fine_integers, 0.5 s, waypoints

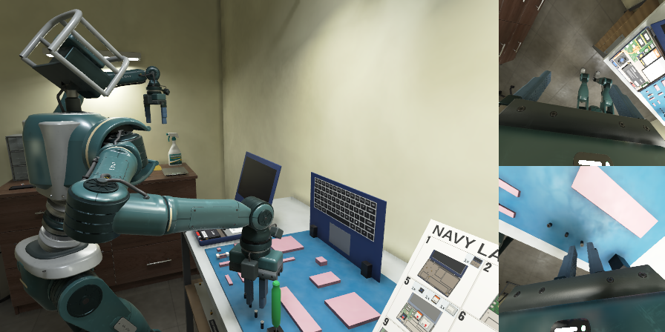R 133 -580 51, 0 -1 -100, 24 -97 1, 20. L 472 250 406, 0 0 -100, 0 -100 0, 110. Base. Camera -335 -930 490, 77 60 -21, 62 -79 -1
13267,-57978,5052,31097,3813,-39,2032,47172,24961,40618,31413,23,0,11000,0,0,0

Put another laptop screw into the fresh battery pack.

13317,-57969,3262,31171,3821,33,2032,47171,24960,40624,31413,22,2,11000,-5,-10,0
